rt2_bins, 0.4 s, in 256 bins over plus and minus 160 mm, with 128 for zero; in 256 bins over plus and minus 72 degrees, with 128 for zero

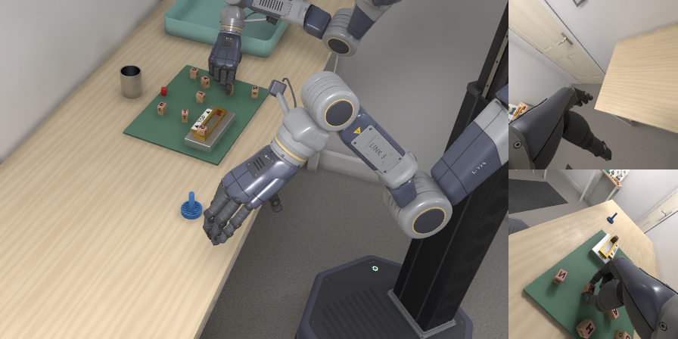R 312 -516 35, 0 0 -100, 59 80 0, 7, tips 15 31 125, 16 63 126, 6 43 74, -9 40 65, -21 39 59. L 583 119 272, 0 0 -100, -100 0 0, 96, tips 15 12 123, 21 -106 124, 4 -106 125, -13 -107 122, -28 -104 102. Base. Camera 900 698 985, -36 -64 -68, -90 44 7

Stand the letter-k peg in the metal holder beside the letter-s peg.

0 128 128 136 128 128 128 255 129 137 124 129 119 124 128 128 125 127 128 125 129 128 125 128 128 128 128 128 128 0 128 128 128 128 128 128 128 128 128 128 128 128 128 128 128 128 128 128
